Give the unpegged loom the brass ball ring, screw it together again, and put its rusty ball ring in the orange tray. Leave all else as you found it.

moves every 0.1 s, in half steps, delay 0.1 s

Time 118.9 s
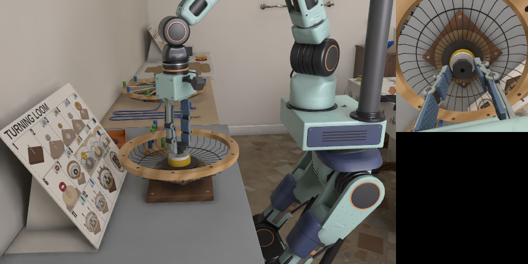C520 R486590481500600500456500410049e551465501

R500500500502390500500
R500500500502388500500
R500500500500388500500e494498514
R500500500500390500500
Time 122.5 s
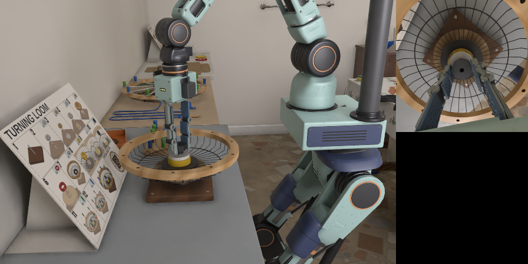C520 R486591481500600500569500572038e544465516

R500500502500610500500
R502500502500608500500
R502500504500612502500
R502500504500610502500
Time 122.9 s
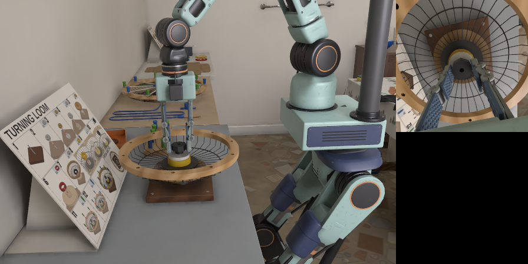C520 R485591481500600500600500498038e545464512

R502500504500612500500
R504500504500610500500
R504500502500610500500
R504500502500610500500
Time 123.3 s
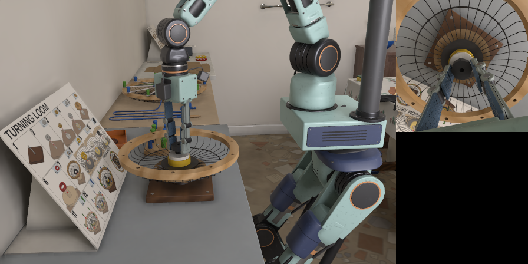C520 R485591481500600499565500424038e547464509

R504498502500610500500
R504498502500612498500
R504498502500610498500e511504474
R504498500500610500500
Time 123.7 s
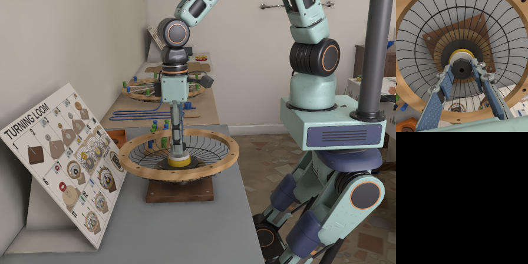C520 R485591481500600500487500401038e549465504

R504498500498612500500
R504498500498608500500
R504498500498608500500
R504498498498610500500
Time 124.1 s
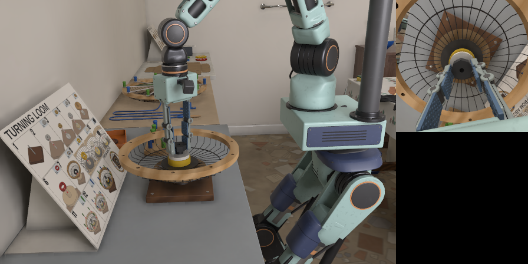C520 R485591482500600500417500444038e551465499

R504498498500610500500
R504498498500610500500
R502498498500610500500
R502498498500612500500
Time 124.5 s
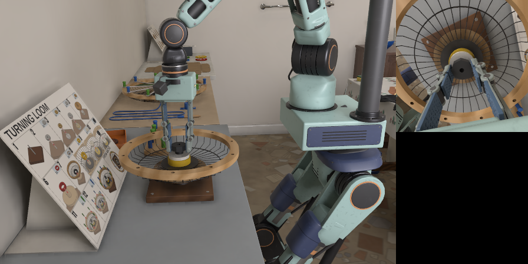C520 R485591482500600500403500523038e553467494

R502498498500610502500e515510466
R502498498500598502500
R500498498500580500500
R500498498500556500500
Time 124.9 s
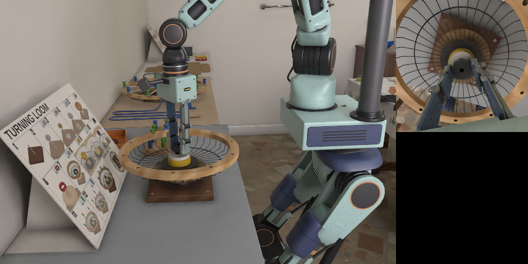C520 R486591482500600500447500585038e556469487

hold
hold
R500498500500500500512
hold
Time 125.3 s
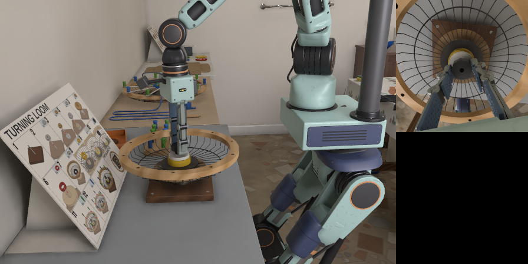C520 R486591481501600500462500593038e557470485

hold
hold
hold
R500500500500482500500
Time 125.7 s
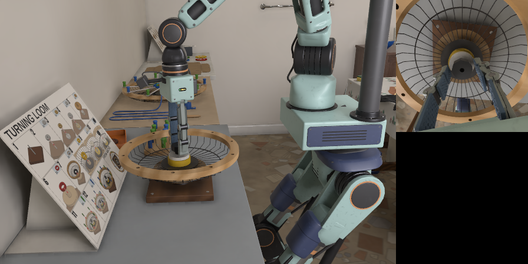C520 R486591481500600500462500593050e557470485

R500500500500454500500
R500500500500426500500
R500500500500404500500
R500500500500394500500
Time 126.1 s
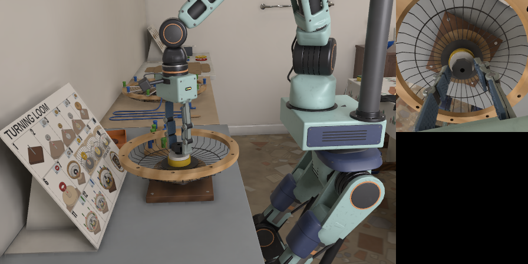C520 R486591481500600500428500569050e556468488

R500500502500390500500
R500500500500388500500
R500500500500390500500
R500500500500392500500
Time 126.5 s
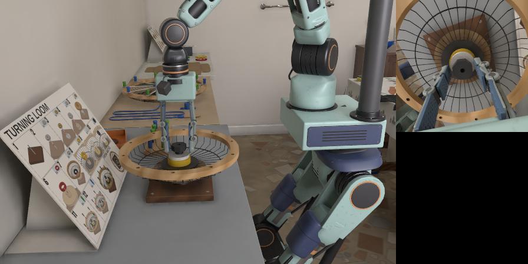C520 R486591481500600500400500492050e553466495

R500500500500392500500
R500500500500390500500
R500500500500390500500
R500500500500388500500e494498516
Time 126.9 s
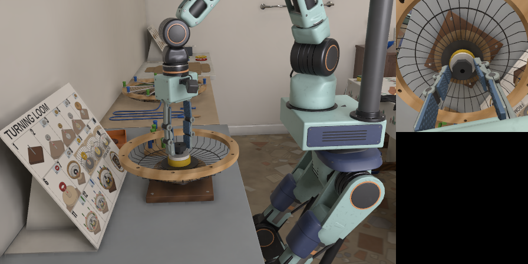C520 R486591481500600500439500421050e551465501

R500500500500390500500
R500500500502388500500
R500500502502392500500
R500500500500390500500
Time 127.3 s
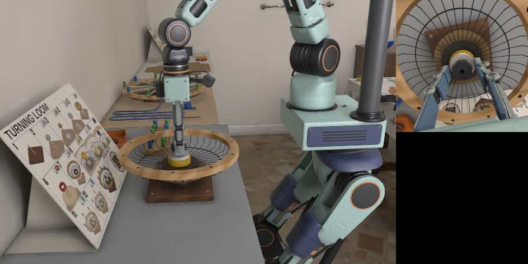C520 R486591481500600500518500402050e549465504

R500500500500392500500
R500500500500392500500
R500500500500388500500
R500500500502388500500
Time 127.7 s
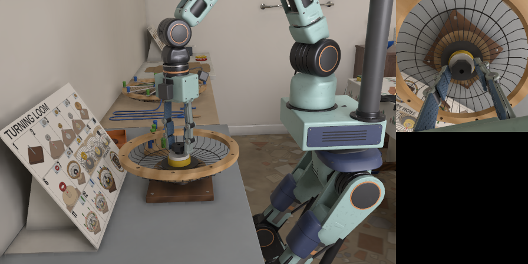C520 R486591481500600500585500447050e547464509

R500500500502390500500
R500500500500390500500
R500500500500390500500
R500500500500392500500
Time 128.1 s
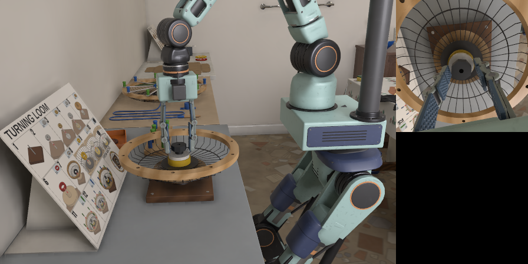C520 R486591481500600500596500528050e545464513

R500500500502392500500
R500500500502388500500e490502512
R500500500500388498500
R500502500500390498500
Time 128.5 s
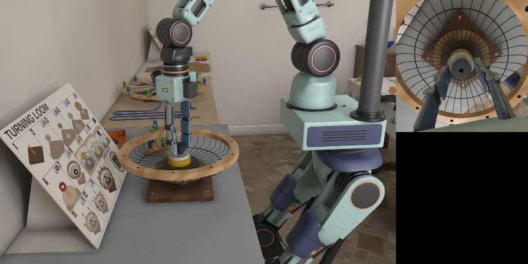C520 R486591481500600500543500590050e543465517

R500502502500392500500
R500500500500402500500
R500500500500418500500
R500500500500448500500
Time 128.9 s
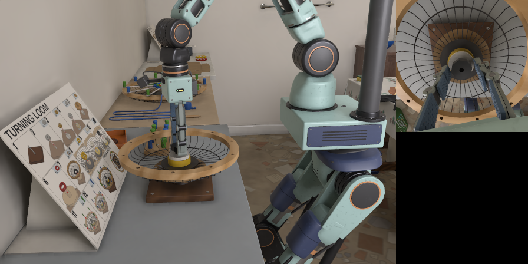C520 R486591481500600500468500595050e541465522

R502500500500480500500
R500500498500496500500
R500500500
R500500500500500500477
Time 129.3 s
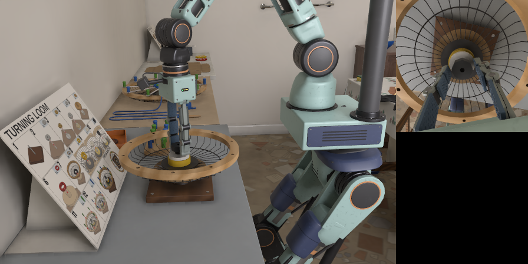C520 R486591481500600500452500588050e540466523

hold
hold
hold
hold
hold
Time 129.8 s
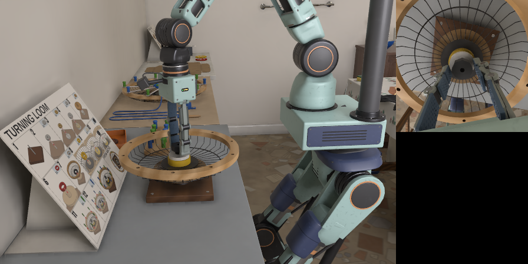C520 R486591481500600500452500588043e540466523

hold
hold
hold
R500500500500518500500
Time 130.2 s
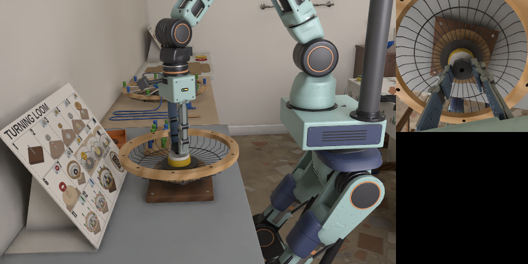C520 R486591481500600500453500588037e540466523

R500500500500546500500
R500500500500574500500
R500500500498596500500
R500500500498608500500
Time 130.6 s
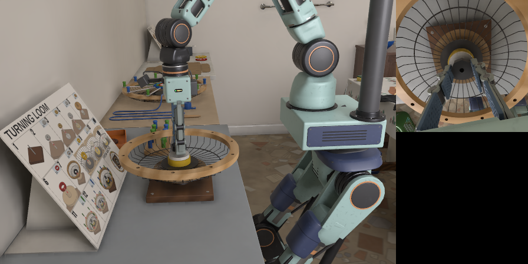C520 R486591481500600500492500600037e541465521

R500500500498610500500
R500500500498612502500
R500500502498612502500
R500500502498612502500
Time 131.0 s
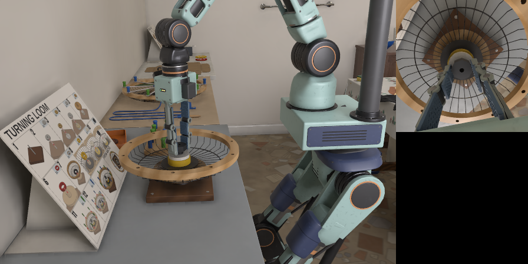C520 R485591481500600500569499573037e543465517

R500500502498610502500
R502500502498612502500
R502500502500612502500
R502500502500610502500
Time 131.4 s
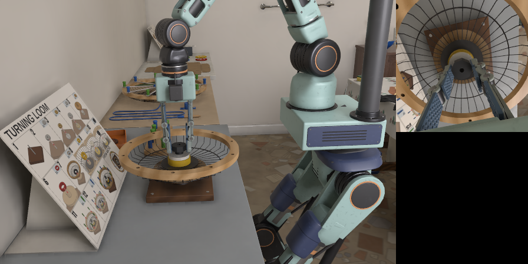C520 R485591481501600500600499497037e545465513

R502500504500608502500
R504500502500608502500
R504500502500612502500
R504500502500610500500
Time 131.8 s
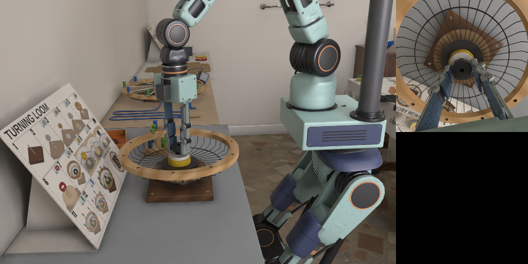C520 R485591481500600500565500424037e547464509

R504500502500612500500
R504500502500610500500
R504500500500610500500e515502474
R504500500500610500500
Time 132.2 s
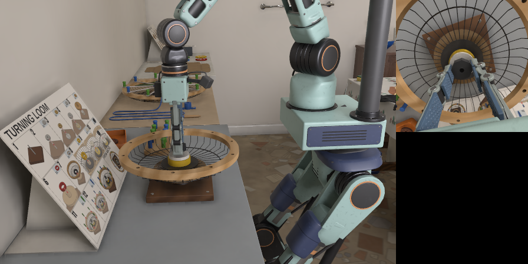C520 R485591481500600500487500401037e548465505

R504500500500610500500
R504500500500612500500
R504500500500610500500
R504500498498610500500
